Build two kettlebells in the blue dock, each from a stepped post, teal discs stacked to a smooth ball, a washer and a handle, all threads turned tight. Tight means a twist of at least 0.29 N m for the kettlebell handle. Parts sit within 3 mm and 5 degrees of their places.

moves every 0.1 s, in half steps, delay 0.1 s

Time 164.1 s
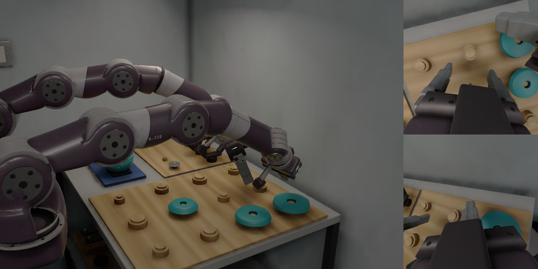C519 R561625521531569566581517444000e488559448 L533627528540591504509500400084e447550508

L497498497 B499469499
B498456499
R503498488 B498449498
B498448498
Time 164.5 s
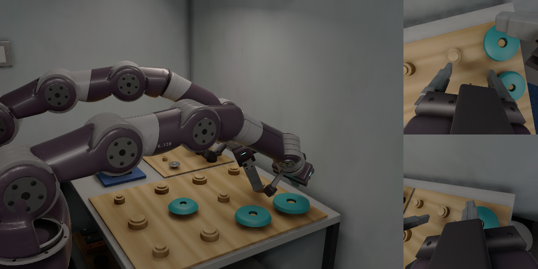C519 R570625504532569565580517443000e497559432 L542627511540591504508500400084e455550492

B498454499
B499466499
B500482499
hold
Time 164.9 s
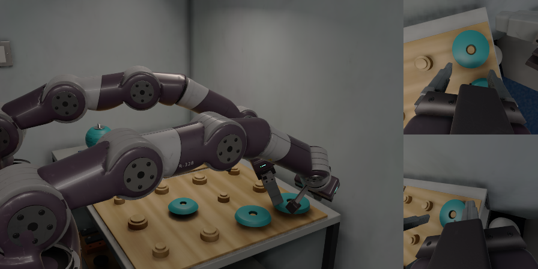C519 R577625490532568566580517443000e503559420 L549627497540591504508501400084e462550480

hold
hold
hold
L500498494500500500500
